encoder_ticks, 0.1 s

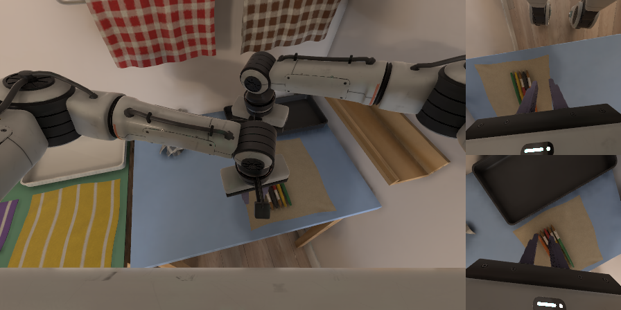R joints 82 16 -98 78 78 -83 -92, 513 -82 74, 6 -12 -99, -41 -91 9, 28. L joints 78 7 -101 103 69 -77 113, 353 -54 64, 9 -8 -99, -23 97 -10, 30. Torso joints 376. Base. Head 0 56. Camera 141 0 573, 56 0 -83, 0 -100 0
2976,2225,933,2935,2936,1103,1005,28,2935,2131,902,3222,2838,1167,3331,30,376,0,0,2048,2048,2684

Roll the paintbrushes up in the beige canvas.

2970,2223,939,2938,2945,1116,905,28,2936,2123,901,3218,2848,1156,3333,30,376,0,0,2048,2048,2684
